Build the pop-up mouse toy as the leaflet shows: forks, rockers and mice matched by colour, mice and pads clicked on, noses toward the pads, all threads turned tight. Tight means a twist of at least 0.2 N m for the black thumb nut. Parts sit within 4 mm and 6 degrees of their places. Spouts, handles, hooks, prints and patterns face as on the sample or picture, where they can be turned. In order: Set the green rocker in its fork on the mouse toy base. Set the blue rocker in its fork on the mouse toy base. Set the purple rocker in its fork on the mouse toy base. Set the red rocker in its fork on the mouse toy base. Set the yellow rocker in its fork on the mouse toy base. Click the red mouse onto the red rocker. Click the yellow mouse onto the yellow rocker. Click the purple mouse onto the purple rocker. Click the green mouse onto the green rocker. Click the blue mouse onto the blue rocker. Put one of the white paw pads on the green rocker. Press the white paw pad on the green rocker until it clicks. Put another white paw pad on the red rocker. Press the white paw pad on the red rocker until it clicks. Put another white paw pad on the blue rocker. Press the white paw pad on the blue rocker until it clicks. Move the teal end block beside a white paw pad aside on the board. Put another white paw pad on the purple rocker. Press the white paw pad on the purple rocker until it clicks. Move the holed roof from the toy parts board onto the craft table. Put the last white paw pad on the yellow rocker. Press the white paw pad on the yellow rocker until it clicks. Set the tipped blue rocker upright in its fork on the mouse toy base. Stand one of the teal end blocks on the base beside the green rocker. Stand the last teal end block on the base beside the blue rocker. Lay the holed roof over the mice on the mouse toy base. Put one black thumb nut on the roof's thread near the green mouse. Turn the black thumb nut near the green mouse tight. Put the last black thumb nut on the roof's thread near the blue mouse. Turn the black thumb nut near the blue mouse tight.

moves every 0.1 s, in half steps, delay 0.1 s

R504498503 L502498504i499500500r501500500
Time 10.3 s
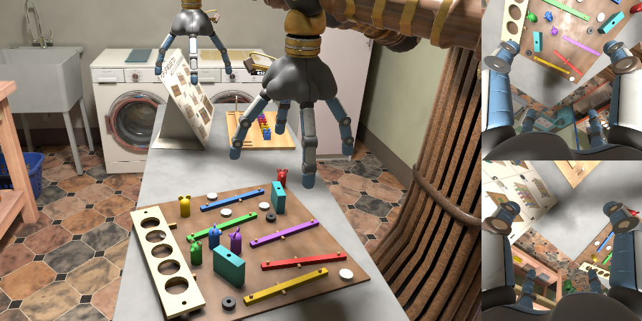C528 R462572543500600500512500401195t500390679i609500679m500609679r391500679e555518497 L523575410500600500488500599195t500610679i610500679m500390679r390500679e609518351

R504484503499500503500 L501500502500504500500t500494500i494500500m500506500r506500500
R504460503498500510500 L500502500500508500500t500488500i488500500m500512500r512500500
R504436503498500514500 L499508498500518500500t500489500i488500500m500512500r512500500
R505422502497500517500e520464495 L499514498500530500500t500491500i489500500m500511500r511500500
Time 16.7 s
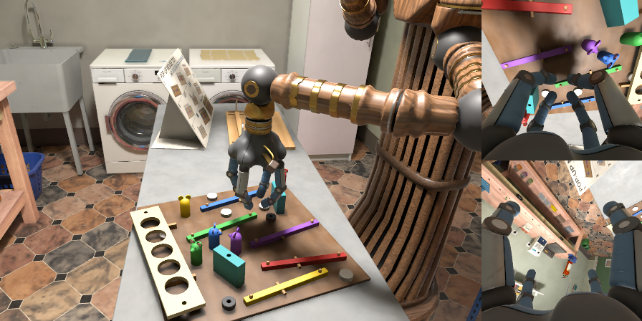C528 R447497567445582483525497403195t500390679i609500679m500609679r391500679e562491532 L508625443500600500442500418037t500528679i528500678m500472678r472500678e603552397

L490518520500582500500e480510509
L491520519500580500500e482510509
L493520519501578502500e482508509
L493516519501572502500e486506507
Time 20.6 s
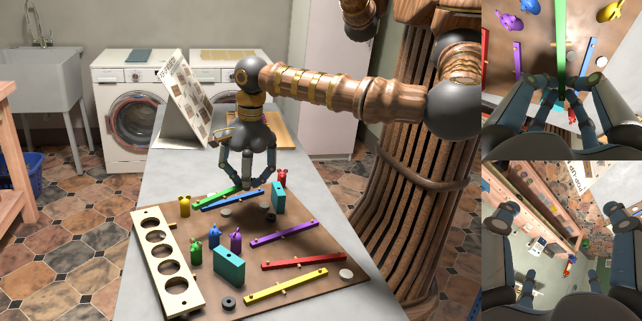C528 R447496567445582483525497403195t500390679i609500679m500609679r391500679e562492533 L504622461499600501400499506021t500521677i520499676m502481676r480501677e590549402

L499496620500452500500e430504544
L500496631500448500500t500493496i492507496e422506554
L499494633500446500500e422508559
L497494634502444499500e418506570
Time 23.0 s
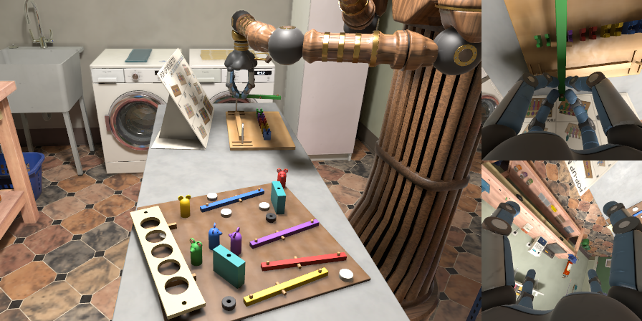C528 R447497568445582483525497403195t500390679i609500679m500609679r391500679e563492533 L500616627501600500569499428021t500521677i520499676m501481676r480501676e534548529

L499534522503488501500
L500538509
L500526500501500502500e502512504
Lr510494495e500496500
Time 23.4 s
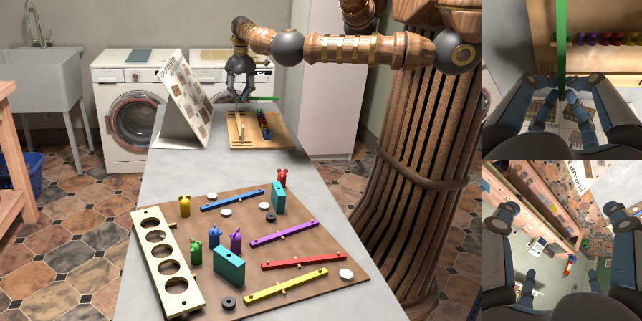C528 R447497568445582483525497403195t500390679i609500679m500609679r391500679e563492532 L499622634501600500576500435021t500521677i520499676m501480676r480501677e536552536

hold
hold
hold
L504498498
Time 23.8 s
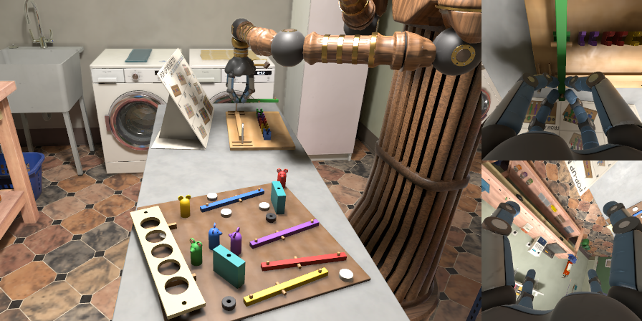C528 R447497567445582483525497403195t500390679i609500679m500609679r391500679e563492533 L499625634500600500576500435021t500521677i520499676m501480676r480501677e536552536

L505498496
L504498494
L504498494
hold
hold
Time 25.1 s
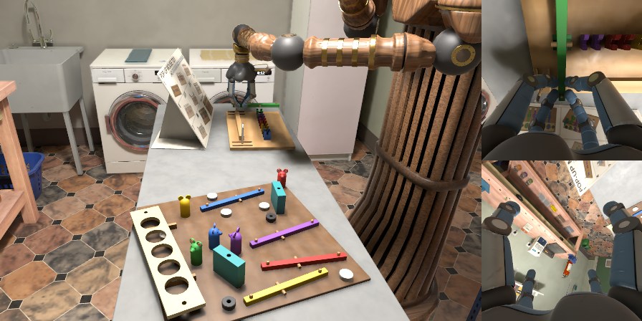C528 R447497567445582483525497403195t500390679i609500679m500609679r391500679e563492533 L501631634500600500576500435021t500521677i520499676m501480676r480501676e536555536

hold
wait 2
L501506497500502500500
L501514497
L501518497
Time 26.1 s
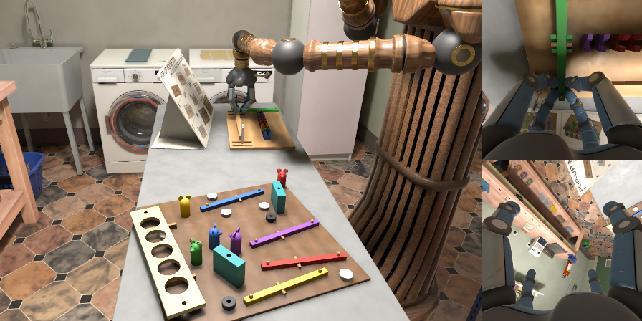C528 R447497567445582483525497403195t500390679i609500679m500609679r391500679e563492533 L501636634500600500576500434021t500521677i520499676m501480676r480501676e537558537

hold
L502498499t501492496m492507496r509492495
hold
Lt501494497i494504496m496505497r507496496
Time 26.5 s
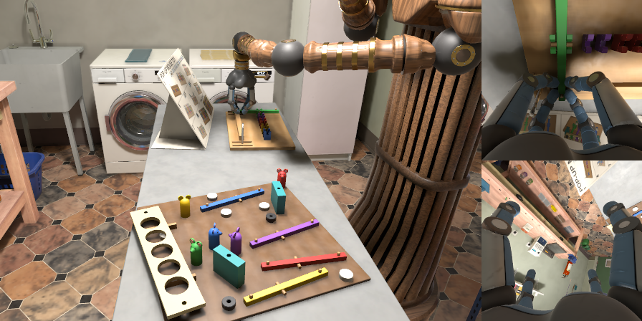C528 R447497567445582483525497403195t500390679i609500679m500609679r391500679e563492533 L501637634500600500576500435021t500521677i520499676m501480676r480501676e537559537

Lt500498499i498502499m498502499r502498499
Lt500501500i501500500m500499500r499500500
Lt500502500i501501500
Lt500502500i502501500m499498500r498500500
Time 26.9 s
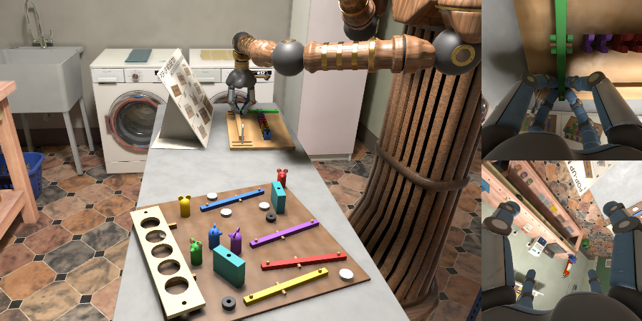C528 R447497567445582483525497403195t500390679i609500679m500609679r391500679e563492533 L501637634500600500576500435023t500522677i521498677m502479677r479501677e537559537

Lt500502500i502501500m499497500r497499500
Lt500502500i502501500
Li502501500m499498500
L504492498
L503474496m500499500
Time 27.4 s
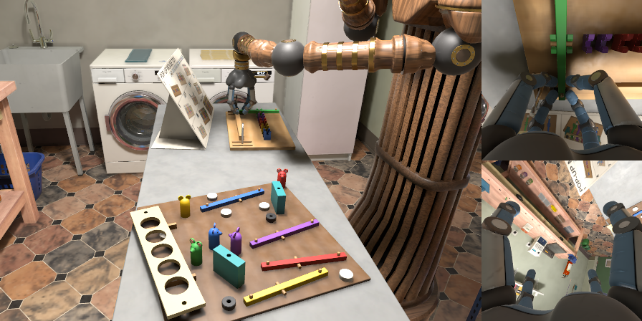C528 R447497567445582483525497403195t500390679i609500679m500609679r391500679e563492533 L501637634500600500576500435028t500525677i523499677m501477676r476501677e537559537

L503450496t500502501i503501501m500497501r498500501e497472493
L501426488t500503502i504501502m499496502r497500502e492458488
L501416478500498500500r496500502e490460478
L500436458500496500500e486472460
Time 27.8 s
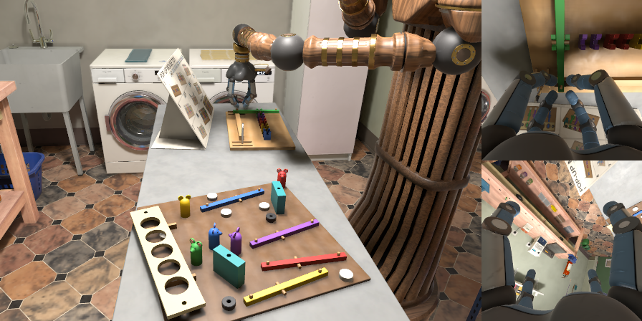C528 R447497567445582483525497403195t500390679i609500679m500609679r391500679e563492532 L501630634500600500576500434031t500526678i525500677m501475677r475501677e536553535

L496464440500496500500t500501500i502500501m500498501e483484446
L494486421499494498500t500501500e484496424
L492496404499494498500r499499500
L490502385499492498500
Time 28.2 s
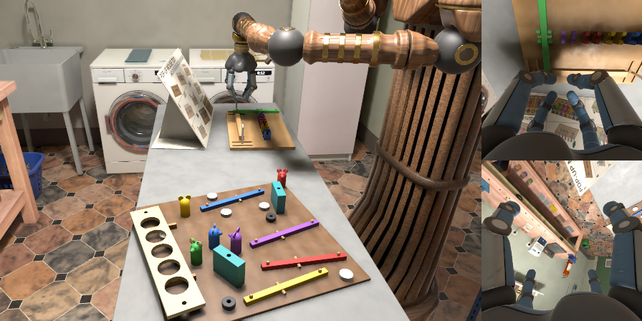C528 R447497567445582483525497403195t500390679i609500679m500609679r391500679e563492532 L499618621499600500578501437037t500528679i528500679m500472679r472501679e532548522

L489500373500490500500e493506377
L488502366500490500500e500506378
L487502365499490498500e508510381
L488502366499490498500e515508382
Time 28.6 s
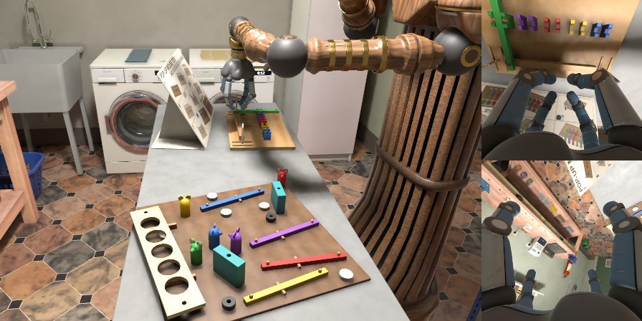C528 R447497567445582483525497403195t500390679i609500679m500609679r391500679e563492532 L497618598499600501581501442038t500529679i529500679m500471679r471500679e531550495

L490504366499490498500e522510386
L488500366497490499500e528502390
L488502366497490499500e533504396
L486502367499490498500e540506397
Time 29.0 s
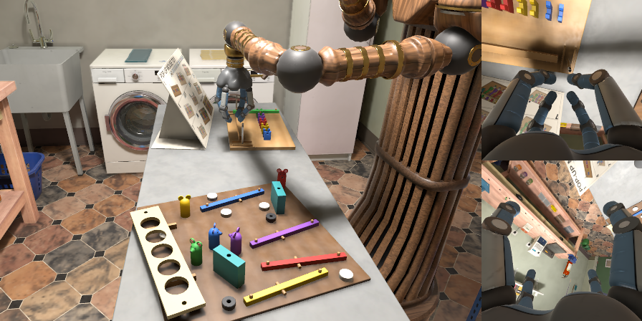C528 R447497567445582483525497403195t500390679i609500679m500609679r391500679e563492533 L493619564499600501586501449038t500529679i529500679m500471679r471500679e535551468

L486502367499490498500e544504402
L489502368497488499500e545504413
L489502368497488499500e550504414
L487502369499490498500e553504420
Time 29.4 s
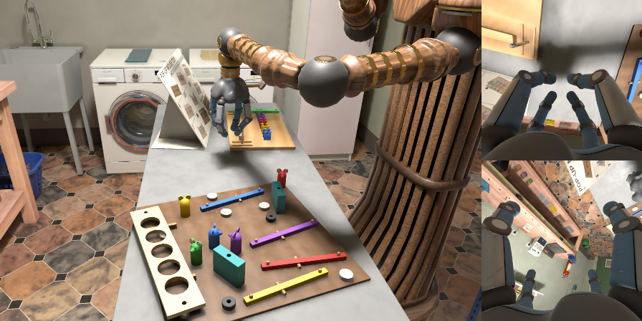C528 R447497567445582483525497403195t500390679i609500679m500609679r391500679e563492532 L490620534499600501590501456038t500529679i529500679m500471679r471500679e545552445

L487502369499490498500e551502430
L487500369498490501500e554502432
L488500371498490501500e553502440
L488502375497490499500e550498448
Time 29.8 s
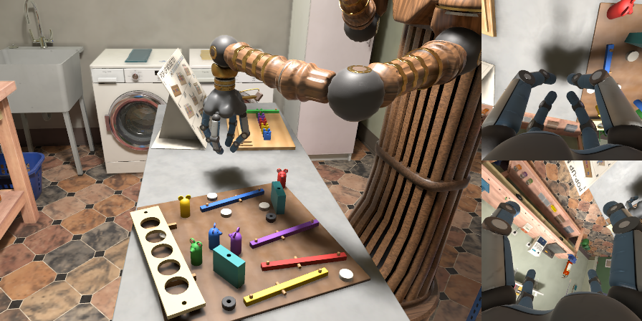C528 R447497567445582483525497403195t500390679i609500679m500609679r391500679e563492533 L487620504500600501593501463038t500529679i529500679m500471679r471500679e558552428

L489502382497490499500e544498457
L489500397498492501500e536502468
L491504416498494501500e528504476
L494526435498494501500e521512484
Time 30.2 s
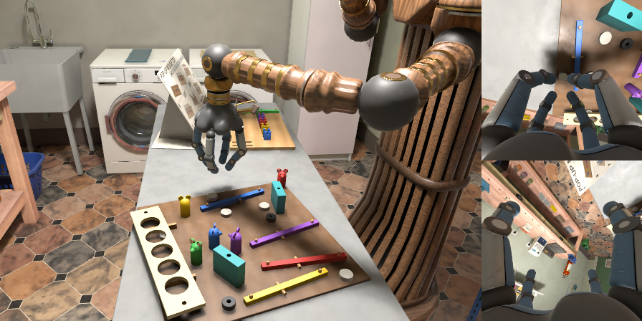C528 R447497567445582483525497403195t500390679i609500679m500609679r391500679e563492532 L484621478500600501595500470038t500529679i529500679m500471679r471500679e569552417

L497548451
L498554472498498501500
L501548488
L501526497
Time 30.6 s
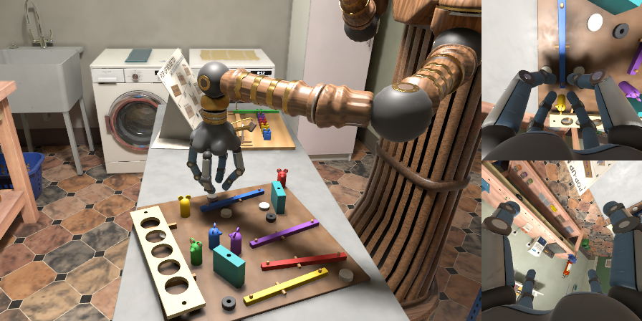C528 R447497567445582483525497403195t500390679i609500679m500609679r391500679e562492533 L483630466500600501596500473038t500529679i529500679m500471679r471500679e574557414

L503506501
hold
hold
hold
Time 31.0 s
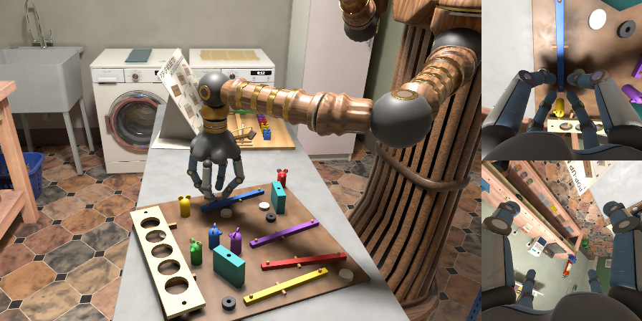C528 R447497567445582483525497403195t500390679i609500679m500609679r391500679e563492533 L483634465500600500596500473038t500529679i529500679m500471679r471500679e574559414

hold
L500498504
L499498507
hold
hold
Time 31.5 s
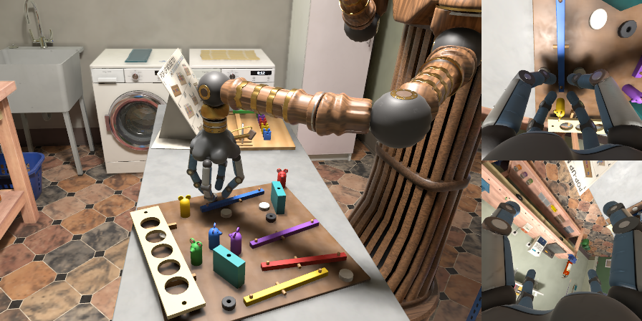C528 R447497567445582483525497403195t500390679i609500679m500609679r391500679e563492533 L483634465500600500596500473038t500529679i529500679m500471679r471500679e574559414

hold
L503506501500498500500
L503518501
L501532502e494516507
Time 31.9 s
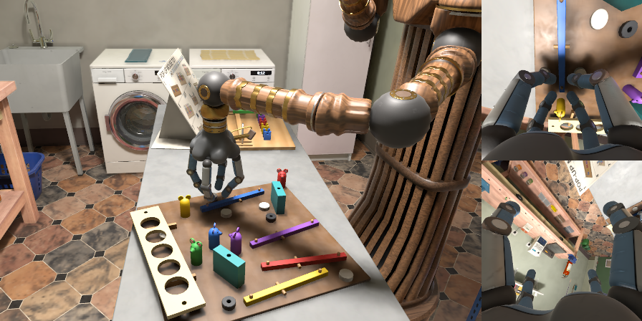C528 R447497567445582483525497403195t500390679i609500679m500609679r391500679e563492533 L483634466499600500596501473038t500529679i529500679m500471679r471500679e574560414

L501542502t500497500i497500500m500503500r502500500e494522510
L502536504t500498499i498500499m500502499r502500499e494522510
L502524504500500500500t500495498i493500497m500507497r507500497e496514506
L503510501t500498500i497500500m500503500r504500500
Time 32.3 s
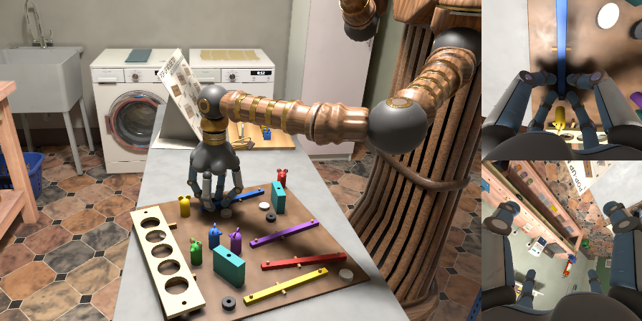C528 R447497567445582483525497403195t500390679i609500679m500609679r391500679e563492533 L483643465500600500597500474034t500527679i527500679m500473679r472500679e574563415

Lt500498499i496500499m500503499r503500499
Lt500496498i493500497m500506497r506500497
Lt500493496i489500494m500511494r510500494
Lm500511495r510500495
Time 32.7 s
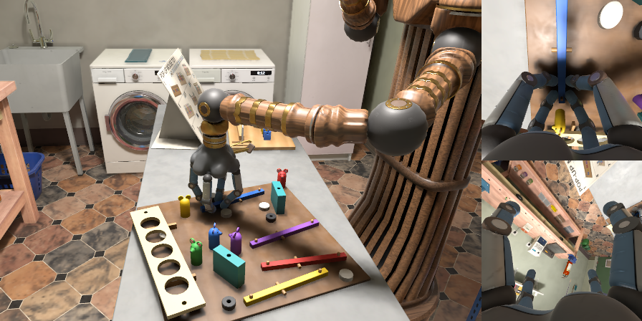C528 R447497567445582483525497403195t500390679i609500679m500609679r391500679e563492533 L483644465500600500597500474027t500524677i523500677m500477677r477500677e574564415

Lt500494497
Li493502497m498507497
hold
hold
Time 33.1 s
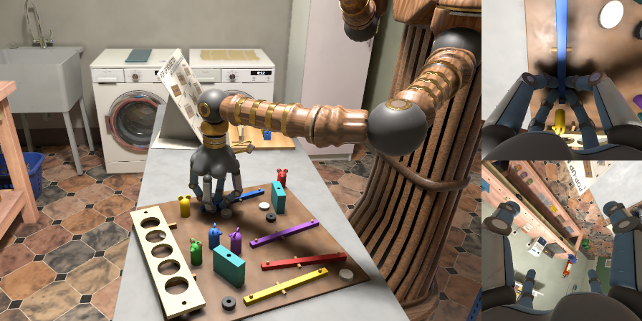C528 R447497567445582483525497403195t500390679i609500679m500609679r391500679e563492533 L483644465500600500597500474022t500522676i520499676m501480676r479501676e574564415

L502474504
L503446505i493503496r508498496
L505418515m497506496
L507402530500502500500m497506497e485454505
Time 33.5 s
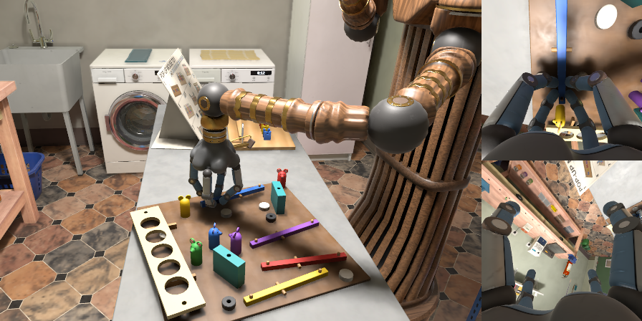C528 R447497567445582483525497403195t500390679i609500679m500609679r391500679e563492533 L483639465500600500597500474022t500522676i520499676m501480676r479501676e574561414

L511416546500506500500e480454509
L514442562499508498500t500494497i493504496e476468516
L518470580499508498500e466488527
L521488596500510500500e463502533
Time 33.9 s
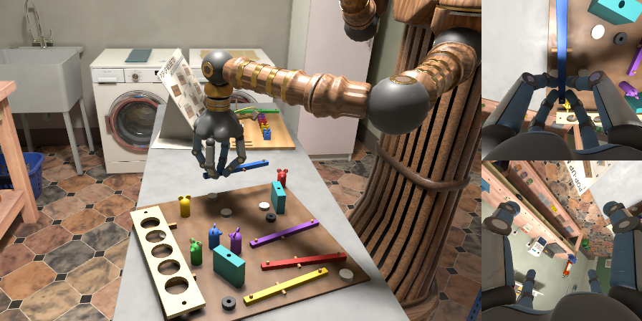C528 R447497567445582483525497403195t500390679i609500679m500609679r391500679e563492533 L484623473499600500596501471022t500522676i520499676m501480676r479501676e571552415

L523496611502512499500e457506540
L527496618502514499500e451502547
L529494623500514500500m496506497r508497496e450502552
L527494624500514500500e447506560
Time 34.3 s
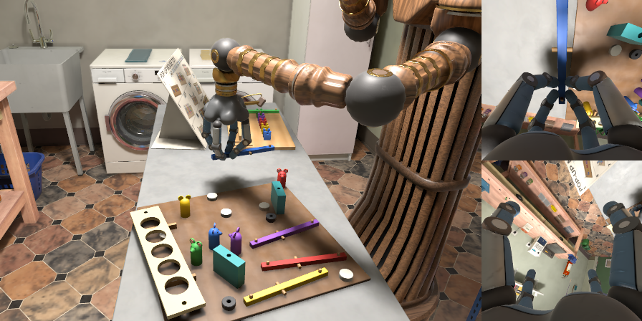C528 R447497567445582483525497403195t500390679i609500679m500609679r391500679e563492533 L489620494500600500593500463022t500522676i520500676m501480676r479501676e562552423

L527496624502514499500e447502565
L527496624502514499500i493505497
L529494623500514500500
L529494623500512500500e451502578
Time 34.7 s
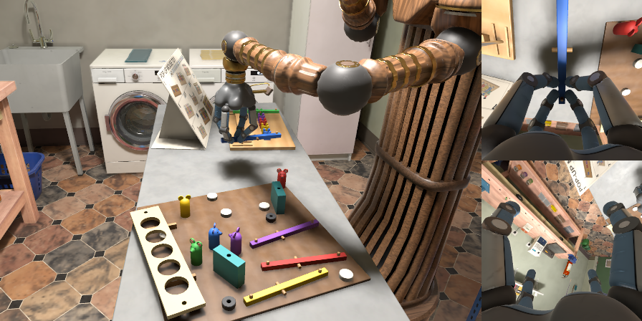C528 R447497567445582483525497403195t500390679i609500679m500609679r391500679e563492532 L495619525500600500588500452022t500522676i520500676m501480676r479501676e551551437

L527494622502512499500e454500581
L527494622502514499500e457500587
L528496615500514500500t500493497i493505496m495506497e461500587
L525496605500512500500e468504583
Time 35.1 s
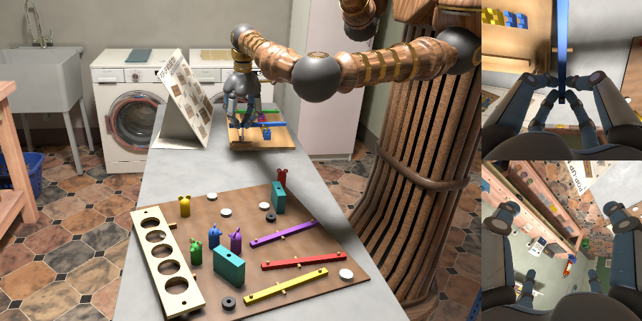C528 R447497567445582483525497403195t500390679i609500679m500609679r391500679e563492532 L501618552500600500583500444022t500522676i520500676m501480676r479501676e540551456

L521498592503510501500e476502571
L518504576503508501500e482506561
L515528555500506500500e489524547
L511550537500504500500e495530531
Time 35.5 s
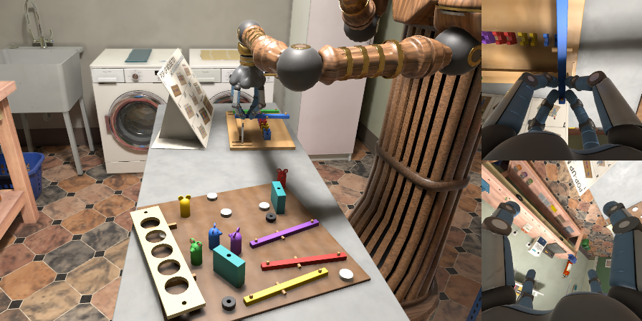C528 R447497567445582483525497403195t500390679i609500679m500609679r391500679e563492532 L506619573500600500578500437022t500522677i520500676m501480676r479501676e534551473

L505560520e500532513
L502548510503502501500i493506496m494506497
L504528503
hold
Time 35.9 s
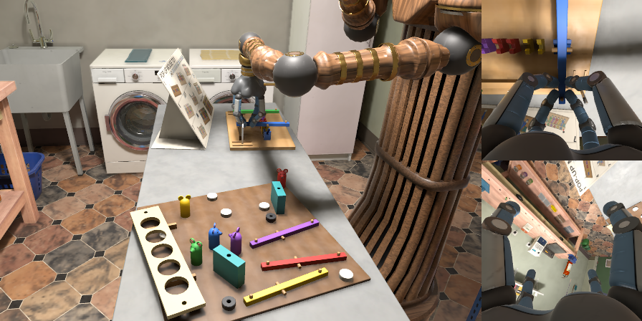C528 R447497567445582483525497403195t500390679i609500679m500609679r391500679e563492533 L507629578500600499577499436022t500522677i520500676m501480676r479501676e533557479

hold
hold
Lt500493496i494507497r508496496
L502500499
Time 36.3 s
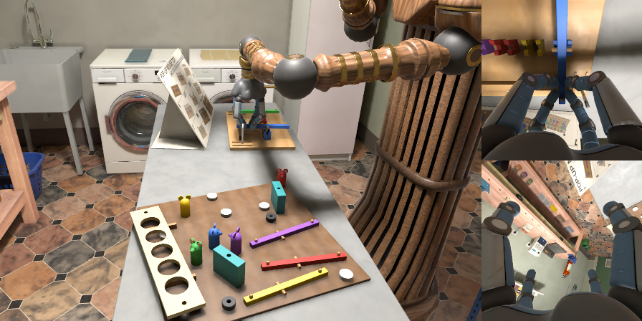C528 R447497567445582483525497403195t500390679i609500679m500609679r391500679e563492533 L507631579500600500576500435022t500522677i520500676m500480676r479501676e533558478

L501500497
hold
hold
hold
L504504500
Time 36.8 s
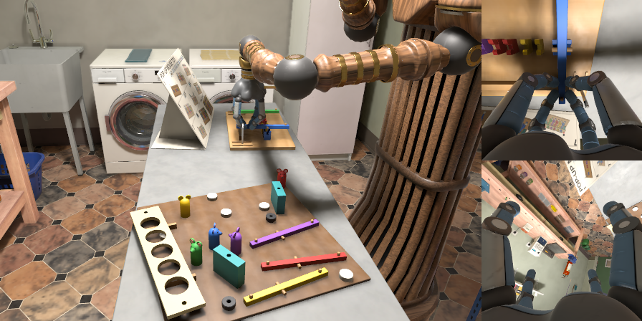C528 R447497567445582483525497403195t500390679i609500679m500609679r391500679e563492533 L507631578500600500576500435022t500522677i520500676m500480676r479500676e534558478

L504512500
L503518501m494505498
L502520499
L502518499
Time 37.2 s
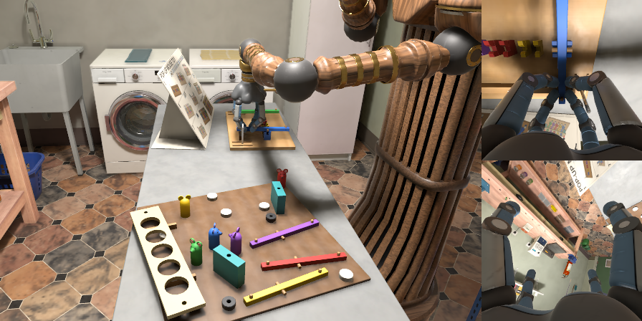C528 R447497567445582483525497403195t500390679i609500679m500609679r391500679e563492533 L507634578500600500576500435022t500522676i520500676m500480676r479500676e534560478

L503512501
L503506501
hold
hold
